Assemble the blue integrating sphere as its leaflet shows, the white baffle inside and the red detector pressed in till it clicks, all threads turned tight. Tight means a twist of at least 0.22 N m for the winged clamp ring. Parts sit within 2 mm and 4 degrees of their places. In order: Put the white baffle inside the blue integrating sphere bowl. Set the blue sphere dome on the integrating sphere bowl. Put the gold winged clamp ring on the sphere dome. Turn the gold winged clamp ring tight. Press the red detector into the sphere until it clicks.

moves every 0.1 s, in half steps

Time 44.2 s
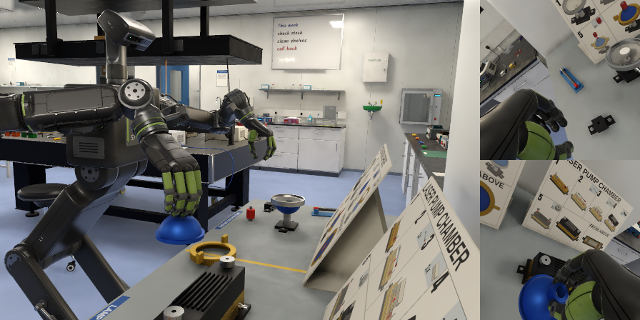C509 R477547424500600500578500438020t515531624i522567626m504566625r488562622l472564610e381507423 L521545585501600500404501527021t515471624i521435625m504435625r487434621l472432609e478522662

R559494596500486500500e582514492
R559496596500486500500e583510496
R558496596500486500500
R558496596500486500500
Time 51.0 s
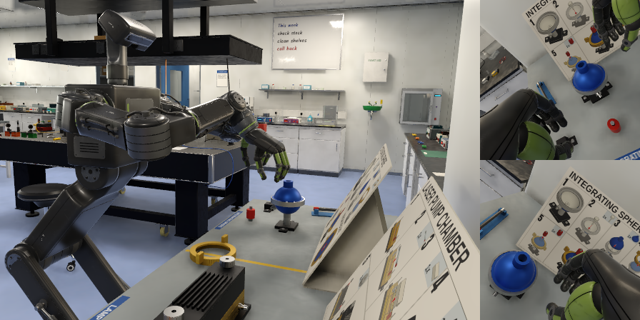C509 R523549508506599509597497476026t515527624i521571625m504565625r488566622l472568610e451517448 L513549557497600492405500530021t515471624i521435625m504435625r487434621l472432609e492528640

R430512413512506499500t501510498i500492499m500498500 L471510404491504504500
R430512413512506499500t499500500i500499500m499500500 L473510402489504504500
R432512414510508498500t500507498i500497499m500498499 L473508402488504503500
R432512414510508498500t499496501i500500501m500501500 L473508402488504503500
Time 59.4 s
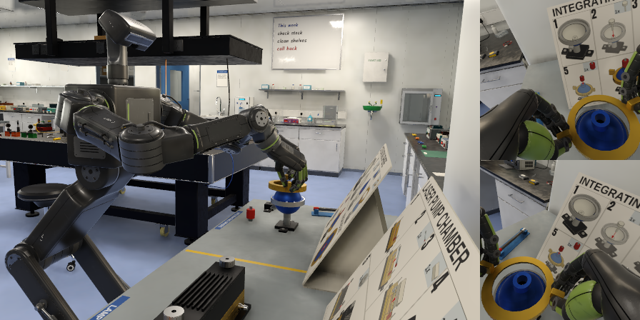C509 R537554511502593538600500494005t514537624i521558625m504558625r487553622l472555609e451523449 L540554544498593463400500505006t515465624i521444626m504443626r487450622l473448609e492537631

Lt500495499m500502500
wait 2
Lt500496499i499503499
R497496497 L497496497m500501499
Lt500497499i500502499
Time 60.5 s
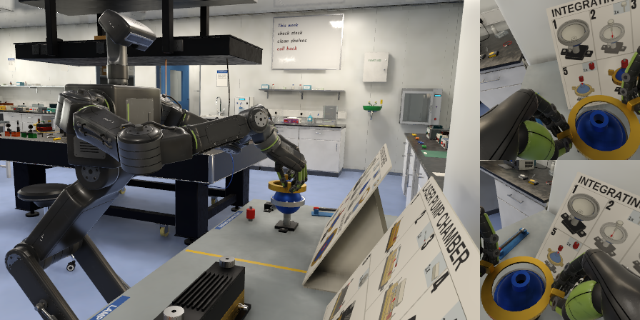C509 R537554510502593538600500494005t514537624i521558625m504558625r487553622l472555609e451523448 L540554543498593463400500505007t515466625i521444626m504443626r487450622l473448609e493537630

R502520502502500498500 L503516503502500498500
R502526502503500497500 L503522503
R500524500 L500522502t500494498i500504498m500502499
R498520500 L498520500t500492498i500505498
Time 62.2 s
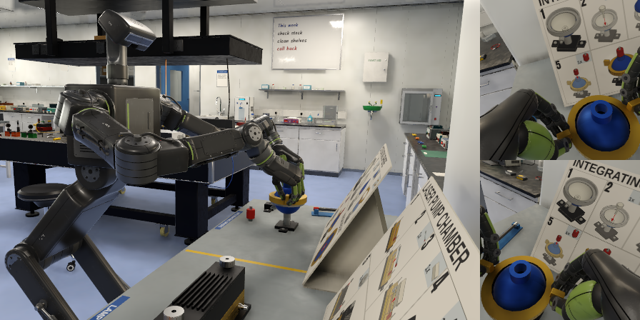C509 R536563511509592538598499481005t514537624i521557625m504558625r487553622l472555609e449529448 L543562544494593465402501519007t515466625i521444626m504444626r487450622l473448609e491540632

R475500507500536500500 L520500496498538500500e505484505
R475500509500536500500 L521500493498538500500e508482500
R476500511500536502500t500511496m501497499 L519500492500536498500
R483500508500524502500t500505499i500497499m500499500 L511498496500524498500t500498500i500501500
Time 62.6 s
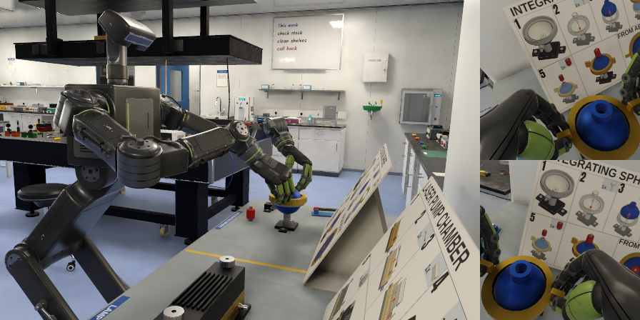C509 R532563513518592535589499455005t514538624i521558625m504559625r487553622l472555609e449531449 L547562542485593467410501544007t515465625i522444626m504443626r487450622l473448609e492537631

Rt500499500i500501500m500501500r500501500l500501500 Lt500501500i500499500m500499500r500499500l500499500
Rt500497500i500503500m500503500r500503500l500503500 Lt500503500i500497500m500497500r500497500l500497500
Rt500496500i500503500m500504500r500505500l500504500 Lt500505500i500495500m500495500r500495500l500495500
R498498502 Li500494500m500494500r500487500l499489500
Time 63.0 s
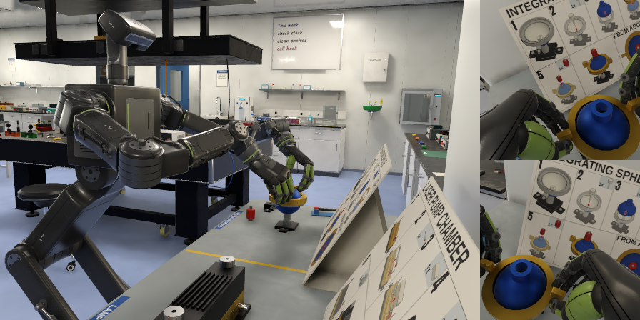C509 R531564513518592535589500454012t514534624i521561625m504562625r487557622l472559609e450531450 L547562542484593468411501545015t515469625i522440626m504439626r487446621l473444609e493537631

Rm500501500r500503500l500503500 Lt500501500i500496500r500490500l499490500
Rt500499500i500501500r500503500l500503500 Lm500499499l500493500
Rt500499500m500499500r500502500 Li499500499
Rr500504500l500504500 Li499501500
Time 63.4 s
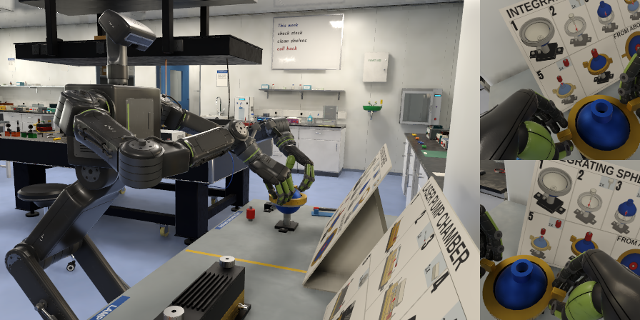C509 R531564513518592535589500454014t514533624i521562625m504562625r487560622l472562609e450531450 L547562542484593467411501545017t515470625i521437625m504437625r487437622l472435609e492537631

Rt501499500
Rt501499500
Rm500501500l500501500
R498496498t500496500i500504500m500504500r500504500l500504500
R498472498498500500500t500488500i500512500m500512500r500510500l500511500
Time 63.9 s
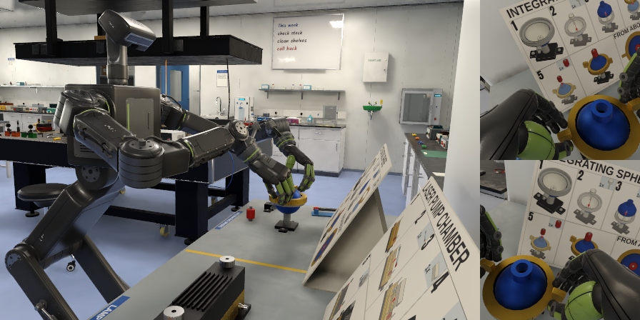C509 R531563513518592534589500454020t515530624i521565625m504565625r487565622l472567609e450531450 L547562542484593467411501545017t515470625i521438626m504437625r487437622l472435609e492537631

R495442497496500501500r500510500l500511500
R484424485492498502500r500507500 L498482498502500500500
R470422467487496505500 L498462498503500497500
R454440447483494508500 L495452497513500493500
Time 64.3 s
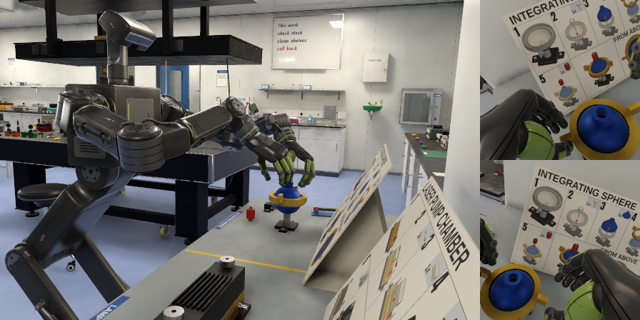C509 R527548508515595528590498456038t515520624i521574625m504574625r487574622l472577609e450522448 L547558542486594470411501545017t515470625i521438626m504437625r487437622l472435609e493535631

R442466433482494510500 L491454498523498491500
R439484425481494508500 L487458497528498488500
R436490424481494508500 L484462501530498487500
R436492424481494508500 L477472507528498488500
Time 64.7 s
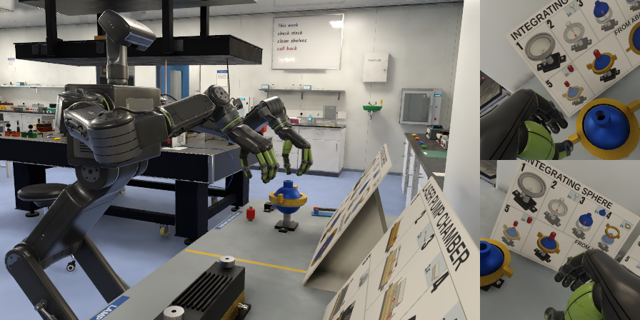C509 R513545491508599515592498460039t515520624i521574625m504574625r487574622l472577609e440516438 L545549543495599489410500544017t515470625i521438626m504437625r487437622l472435609e497527626

R437492426481494508500 L470484511526498488500
R440490429484494510500 L475492509519500492500
R443490435484496510500 L489496504507500496500
R451492443487496507500
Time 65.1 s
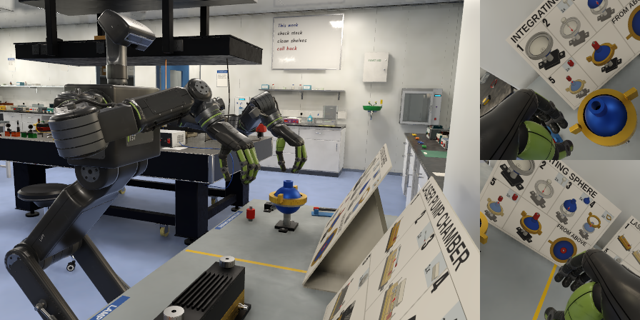C509 R500543476502600503593499464039t515520624i521574625m504574625r487574622l472577609e427513429 L541548545500600500410500543017t515470625i521438626m504437625r487437622l472435609e498524625

R459496454491498504500 L500500502500500500500
R476496473
R490498492
L498498502
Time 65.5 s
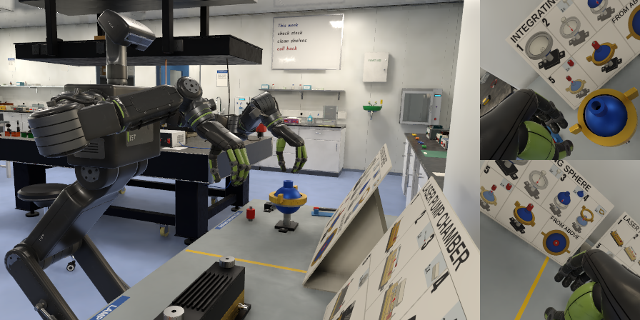C509 R496543470501600500593499464039t515520624i521574625m504574625r487574622l472577609e419512426 L542548545500600500410500543017t515470625i521438626m504437625r487437622l472435609e498524625

hold
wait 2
R498496502
R499496504 L497498503
hold
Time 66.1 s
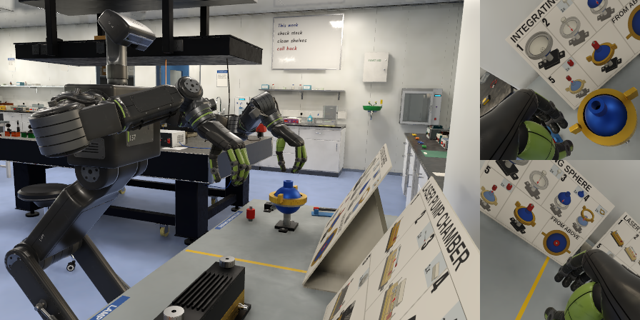C509 R496543471501600500593500464039t515520624i521574625m504574625r487574622l472577609e419512426 L541548545500600500410500543017t515470625i521438626m504437625r487437622l472435609e498524625

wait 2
Lt502499500i501497500
Lt523494499i502479501m500489503r500496501
Lt543472487i503449494m500467505r499483503l497492500
Lt545455471i504434479m500438496r497454499l492475498
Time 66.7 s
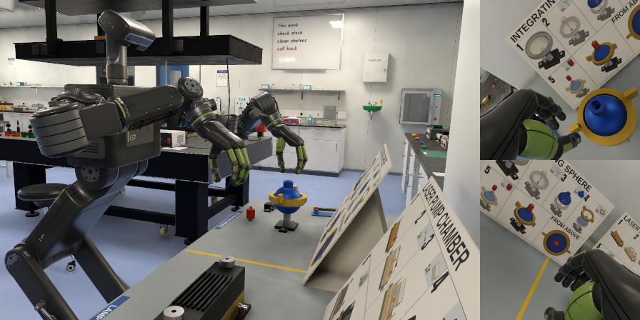C509 R496543471501600500593499464039t515520624i521574625m504574625r487574622l472577609e420512426 L541548545500600500410500543028t541461623i523412627m504423629r487431623l472433609e498524625

Lt524445459i504445470m501431480r496432482l488456487
Lt499452460i503471478m501447472r497441473l489456478
Lt488471476l495472481
Lt490488491i500499499l499489491
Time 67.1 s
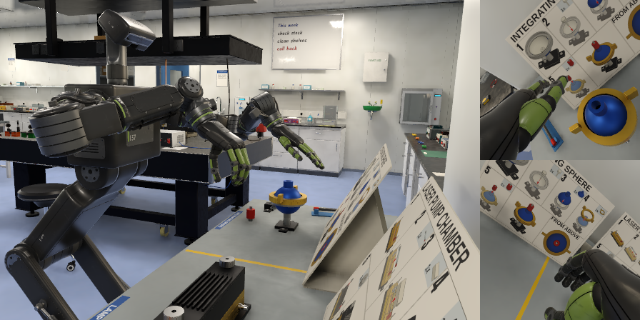C509 R496543471501600500593499464039t515520624i521574625m504574625r487574622l472577609e420512426 L541548545500600500410500543031t562399575i527358598m504349605r483358601l459383590e498524625

Lt498503504i494517515m499513510r500502502l501498498
Lt496518511i490548529m499559523r501534520l502515510
Lt487532513i492578524m501596497r505583511l509553514
Lt475541505i497574509m502585462r507593469l516575486
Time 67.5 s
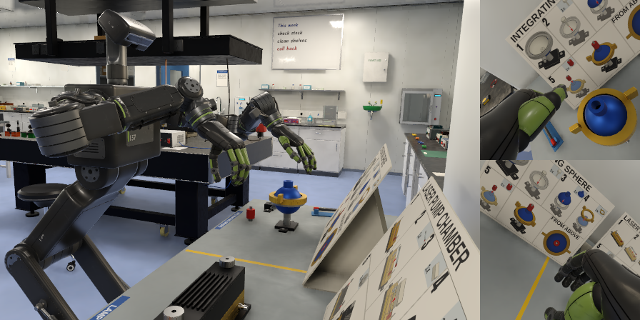C509 R496543471501600500593499464039t515520624i521574625m504574625r487574622l472577609e420512426 L541548545500600500410500543000t552415586i517406627m504413624r485400620l463403602e498524625

Lt471540496i500544498m502543451r506560449l514559461
Lm501511471l512523461
Lt488514498i500505499
Lt494504498r500500495l501500494
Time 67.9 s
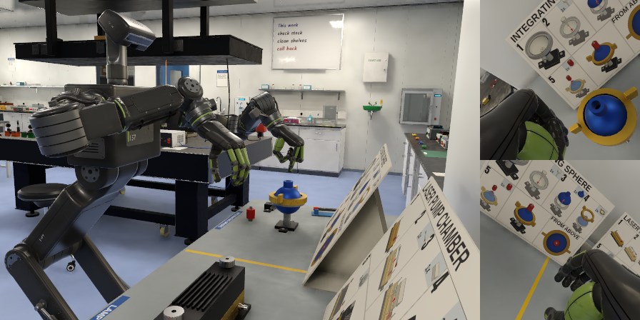C509 R496543471501600500593499464039t515520624i521574625m504574625r487574622l472577609e420512426 L541548545500600500410500543000t524454583i517450625m506456575r490460569l478461562e498524625

L498510502t498502498
L497538503t498501498i500501500
L497560503
L497562503t499500499
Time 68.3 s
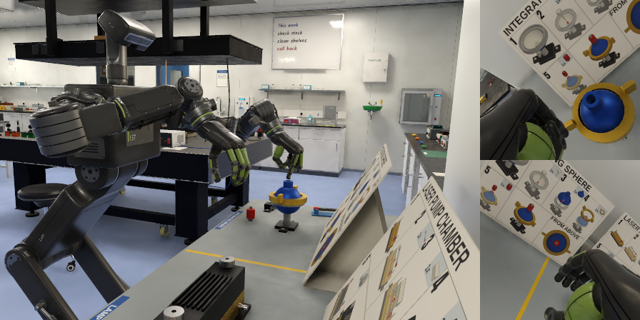C509 R496543471501600500593499464039t515520624i521574625m504574625r487574622l472577609e420512426 L541556545500600500410500543000t521456581i517452625m506456575r490460567l478461560e497528626

L504546501500500500500
L520522498
L536504488
L548498475e514484462
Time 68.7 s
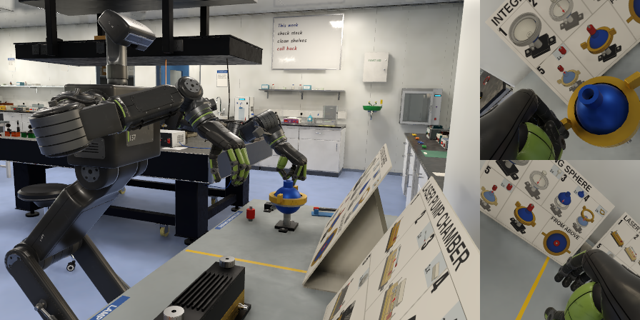C509 R496543471501600500593499464039t515520624i521574625m504574625r487574622l472577609e420512426 L545563544500600500410499543000t521456580i517453624m506456575r490460567l478461560e497531624

L552498458
L549498434
L532498413i500498501
L503496401
